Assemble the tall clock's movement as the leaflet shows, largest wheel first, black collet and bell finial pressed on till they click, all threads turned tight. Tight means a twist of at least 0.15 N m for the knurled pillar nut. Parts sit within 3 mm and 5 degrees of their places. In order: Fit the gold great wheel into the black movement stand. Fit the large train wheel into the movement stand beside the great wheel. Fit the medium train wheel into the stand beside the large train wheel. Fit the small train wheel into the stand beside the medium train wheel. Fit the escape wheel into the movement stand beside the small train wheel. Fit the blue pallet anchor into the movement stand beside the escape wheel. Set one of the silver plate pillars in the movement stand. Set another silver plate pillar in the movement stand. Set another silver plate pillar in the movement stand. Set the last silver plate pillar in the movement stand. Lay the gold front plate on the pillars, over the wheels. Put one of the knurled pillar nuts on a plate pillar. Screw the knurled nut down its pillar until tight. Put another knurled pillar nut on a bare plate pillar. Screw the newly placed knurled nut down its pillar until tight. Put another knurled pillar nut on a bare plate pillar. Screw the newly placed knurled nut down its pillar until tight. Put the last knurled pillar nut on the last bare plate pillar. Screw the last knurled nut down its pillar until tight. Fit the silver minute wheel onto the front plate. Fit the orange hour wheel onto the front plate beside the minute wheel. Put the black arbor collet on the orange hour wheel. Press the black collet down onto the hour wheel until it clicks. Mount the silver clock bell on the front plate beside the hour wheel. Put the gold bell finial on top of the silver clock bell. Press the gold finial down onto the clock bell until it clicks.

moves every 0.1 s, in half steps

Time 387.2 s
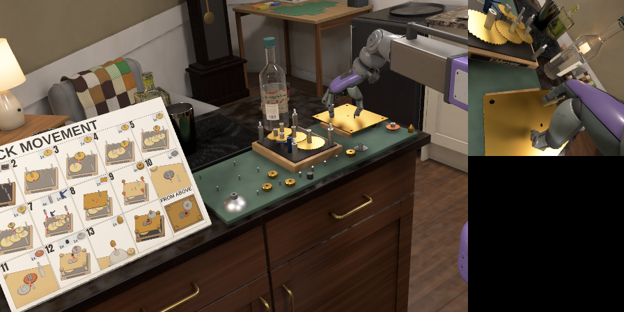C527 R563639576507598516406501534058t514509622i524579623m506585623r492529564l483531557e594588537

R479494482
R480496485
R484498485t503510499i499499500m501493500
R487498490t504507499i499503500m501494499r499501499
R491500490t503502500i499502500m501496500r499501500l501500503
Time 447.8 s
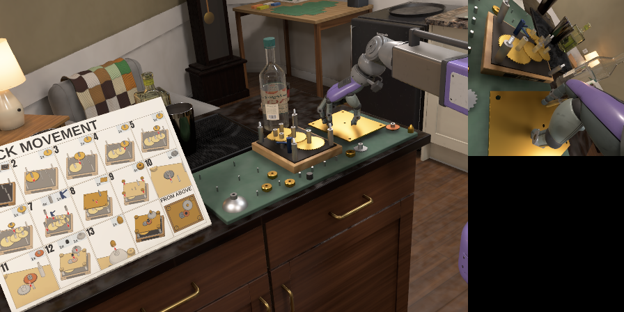C527 R559640562505598518403501523058t515511623i523576624m507593623r492528564l483531557e592589526

R500494498t501539488i500496499m499469493
R500492498
R500490498
R500488498t500536489m500465493
R502486498
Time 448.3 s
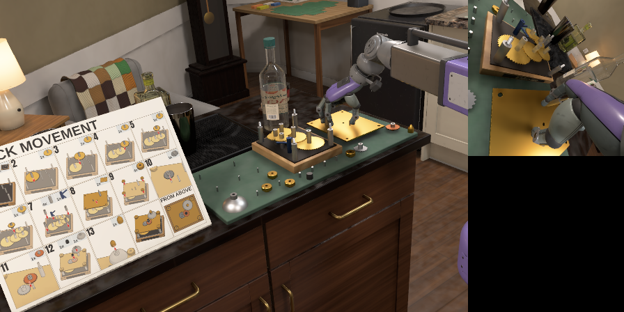C527 R559640563506598518403502523055t516514622i523572623m506595623r492528564l483531557e591589526

hold
Rt505526489i499484496m499472493
Rt504514495i499479495m499488497l501500500
Rt502506499i499487497m500491499
Rt500499502i500501501m500494500r500500497l500500499
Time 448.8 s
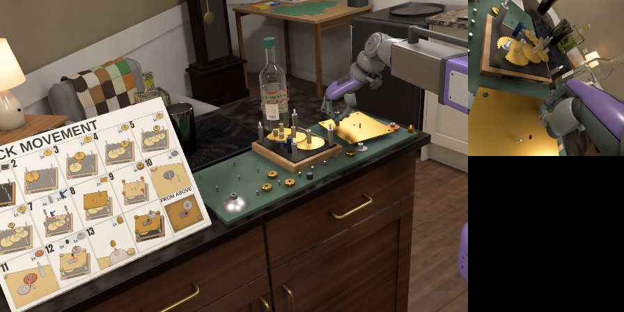C527 R559638562506598518403502523000t518547615i522557620m505564620r492528564l483531556e591587526

Rt497494503i501506502m501496500
Rt497494503i501505502r500500498
Rt497496503i500500501m500496500l501500501
Rt500497502r500501500l501500502
Rt501496502i500500501m500498500r500501501l500500502
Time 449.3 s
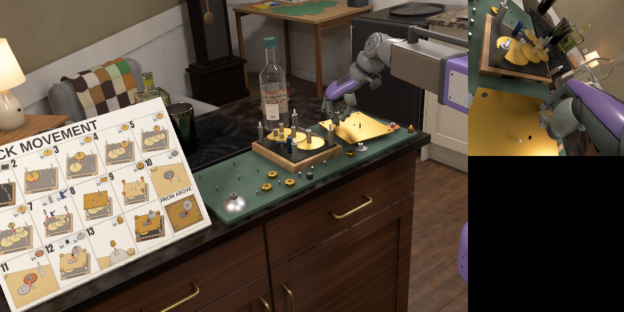C527 R559638563506598518403502523008t515540619i523561622m506564622r492529563l483531555e591588526

Rt500489503i501507501m500504501r499501506l500500505
Rt500482503i501514501m500511501r499502512l500501511
Rt499482502i501514500m500512501l500501509
Ri500509499m500509500r500502505
Rt500494500r500501503l500500502
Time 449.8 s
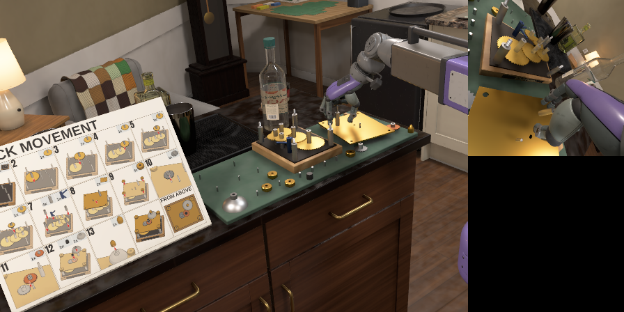C527 R559638563506598518403502523042t515520622i524576624m506577623r492531575l482532566e591588526

Rl500501502
Rr500500502l500501505
hold
Rl500500502
R502488498t500497500i500503500m500503500l500500501
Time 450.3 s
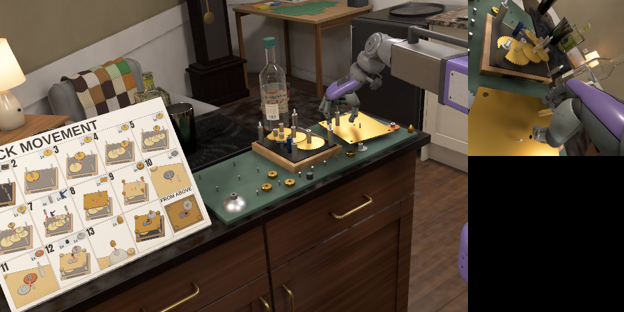C527 R559638563506598518403502523045t515517622i524577623m506578623r492531578l482532570e591588526

R502472498t500494500i500507500m500506500
R502456498t500493500i500507500m500506500
R500448500m500504500
R500452502495504495500
R497468504486512488500
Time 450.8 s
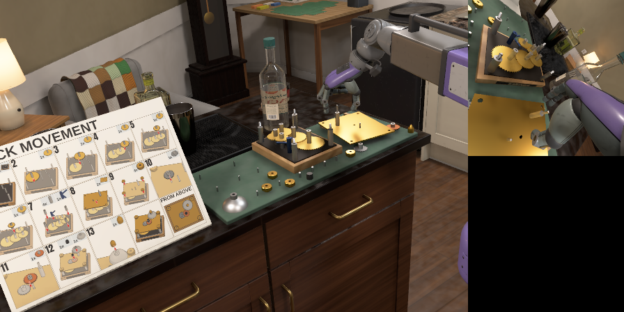C527 R559629563507598517403503524059t515510622i524585623m506585623r492531578l482532570e590579527

R497478506479516480500
R495484505477516478500
R495484505478516476500
R495486505478518476500
R495486505477518478500
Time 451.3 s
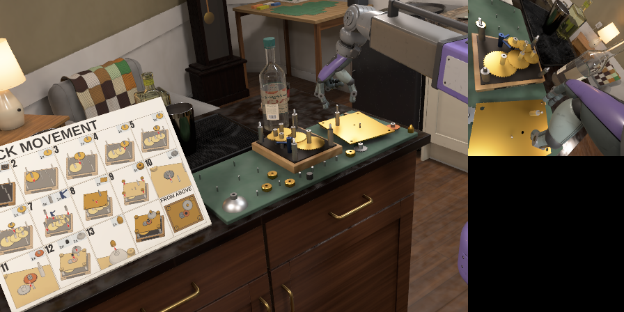C527 R558625564527596496410526535060t515510622i524585623m506585623r492531578l482532570e580572536

R497486506477518478500
R497486506479516480500
R497488506481512483500
R499492504488508488500
hold
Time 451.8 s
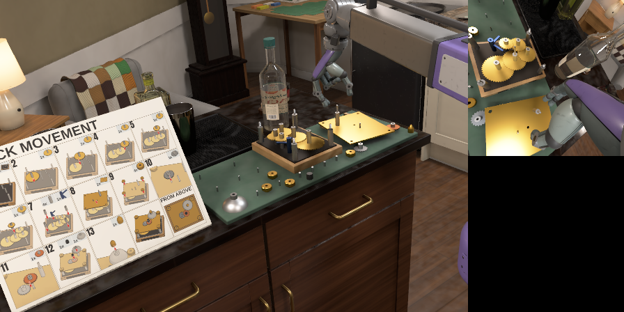C527 R557623565540589476420546539060t515510622i524585623m506585623r492531578l482532570e571568546

R502496498
R503496496500500500500
hold
R502498498
Rt500498500i499503500m500496499
Rt500492501i497509499m499486497
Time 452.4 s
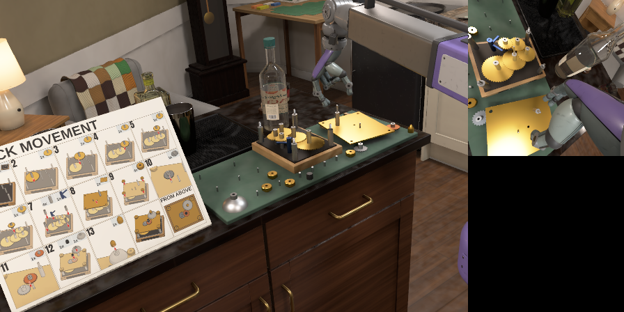C527 R557622565540588476421547539061t515509622i523587623m506582622r492531578l482532570e570568546

Rt500485500i494514497m499468484
Rt500483499i494514496m500461474
Rt500488499i495510497m501469471
Rm501485481
Rm501494490
